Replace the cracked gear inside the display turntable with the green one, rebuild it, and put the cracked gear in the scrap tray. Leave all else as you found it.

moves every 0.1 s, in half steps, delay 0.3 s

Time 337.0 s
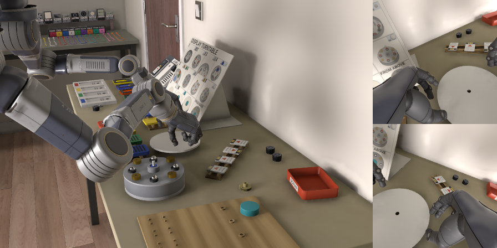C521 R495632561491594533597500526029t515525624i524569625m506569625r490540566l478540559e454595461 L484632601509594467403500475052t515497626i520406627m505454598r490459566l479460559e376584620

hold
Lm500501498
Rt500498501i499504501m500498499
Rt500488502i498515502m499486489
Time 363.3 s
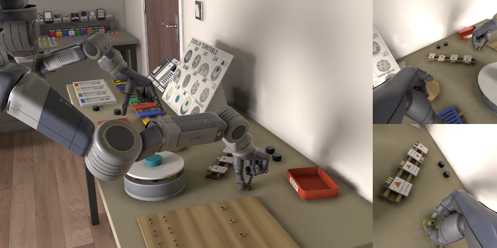C521 R537642513500600500559500581006t515531624i516561626m506543574r490540566l478539560e462585443 L465609570509594467403500475071t515512623i515397625m506456575r490459566l479460559e370586617

Rt500501500i501495500
Rt500506498i501493497m500500499l500500499
Rt501511497i502490496m500500497r500500497l500500497
R498498498t501514496i502487494l501500497
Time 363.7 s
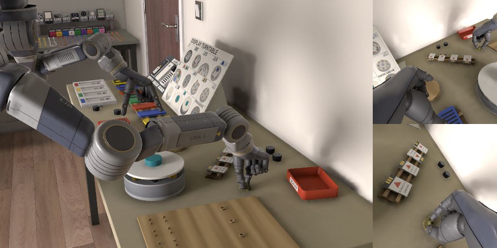C521 R537642513500600500559500581003t515532625i516557627m506543574r490540566l478539560e462584443 L465609570509594467403500475071t515512623i515397625m506456575r490459566l479460559e370586617

R498484498m500500497r500500497
R498466500t501512496i501488495m500500497r500500497l501501498e509482493
R498446500t501508497i501492497m500500497r500500497l501500498
R500438498500502500500t500507498i501493498m500500497l500500498
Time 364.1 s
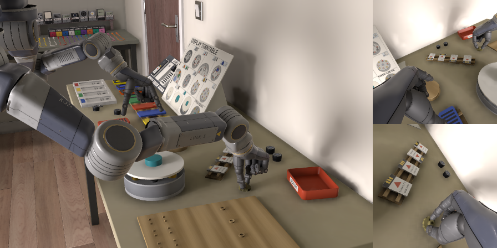C521 R537641513500600500559500581003t515532625i516557626m506543571r490540563l479539557e462584442 L465609570509594467403500475071t515512623i515397625m506456575r490459566l479460559e370586617

R511444493502510498500m500500497r500501497l500500498
R523458488504518494500m500500497
R533472487507524491500m500501498
R537484485509528489500
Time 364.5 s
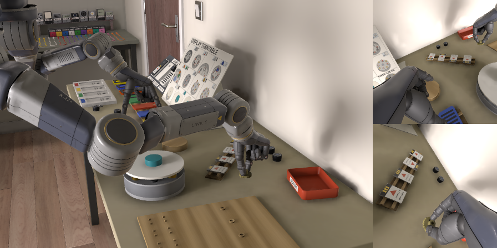C521 R538629513501600500562499579004t515532624i516558626m506544568r490540560l479540555e464580439 L465609570509594467403500475071t515512623i515397625m506456575r490459566l479460559e369586617

R539494483507532489500
R539496485507532489500
R539498485507530489500e502498504
R541500485507530489500e502498506
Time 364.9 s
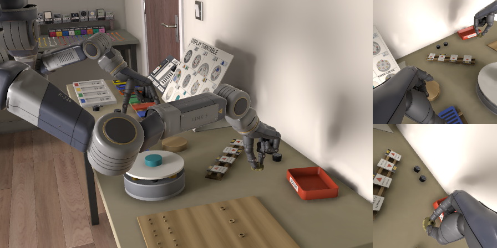C521 R546625510509600505576490564004t515532624i516558626m506545566r491541559l479540554e464580438 L465609570509594467403500475071t515512623i515397625m506456575r490459566l479460559e369586617

R541502485507532487500e501502512
R537502485507532489500r499501500l500501499
R531508488507526491500t501509498i502491497r499501499
R525510490505520492500t500507499i501493498
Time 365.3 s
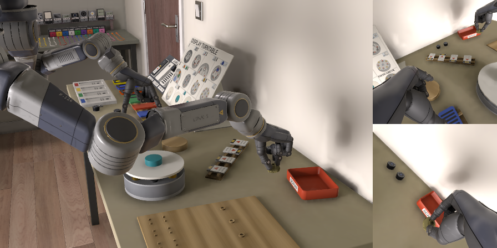C521 R556626507518598507588481544004t515532624i516558626m506545566r491541559l479540554e465580439 L465609570509594467403500475071t515512623i515397625m506456575r490459566l479460559e370586617

R513506493504512494500r500501500
Rt500507498
hold
hold
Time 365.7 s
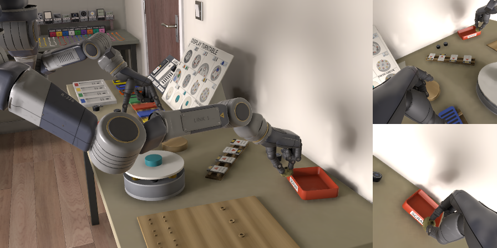C521 R562627505525597508592474529004t515532625i516558626m506545566r490542558l478541553e464581443 L465609570509594467403500475071t515512623i515397625m506456575r490459566l479460559e370586617

B504501500
B514503500
R500502500 B527506500
B536509500
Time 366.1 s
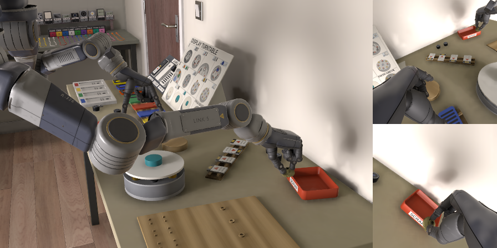C521 R562627505525596508592474529003t515533624i516558626m506545566r490542558l478541553e465581443 L465609570509594467403500475071t515512623i515397625m506456575r490459566l479460559e370586618

B537509500
B531508500
B519505500
hold
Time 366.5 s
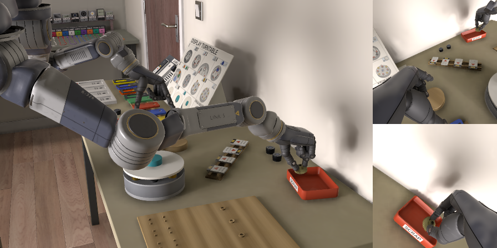C521 R576628510525597508592474529003t515533624i516558626m506545566r490542558l478541553e478581448 L479609576508594467403500474071t515512623i515397625m506456575r490459566l479460559e383586623

hold
hold
hold
hold
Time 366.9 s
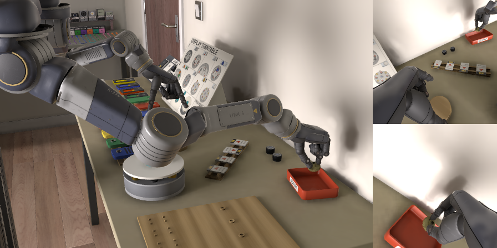C521 R580627512525596508592474529003t515533624i516558626m506545566r490542558l478541553e482581449 L483609577509594467403500475071t515512623i515397625m506456575r490459566l479460559e387586625

hold
hold
hold
hold
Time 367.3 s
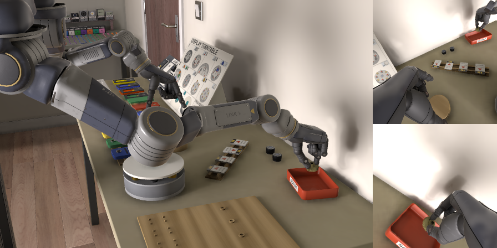C521 R580628512525597508592474529003t515533624i516558626m506545566r490542558l478541553e482581450 L483609578508594467403500475071t515512623i515397625m506456575r490459566l479460559e388586625

hold
R500520498
R498540498
R496548498
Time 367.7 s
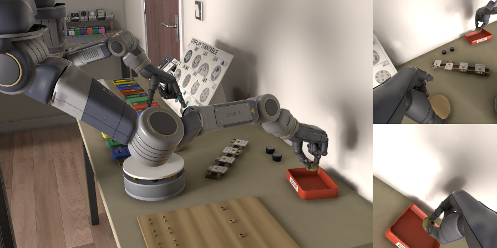C521 R580627512525597508592474529003t515533624i516558626m506545566r490542558l478541553e482581450 L483609577509594467403500475071t515512623i515397625m506456575r490459566l479460559e387586625

R498542498
R498534498
R498522498
R498510498
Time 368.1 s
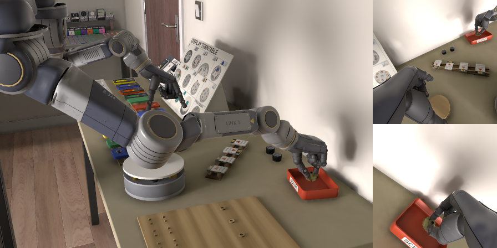C521 R580637512525597508592474529003t515533624i516558626m506545566r490542558l478541553e481584453 L483609577509594467403500475071t515512623i515397625m506456575r490459566l479460559e388586625

R498502498
hold
hold
R498498498t501504499i501495498m500499501r500499501l501500501
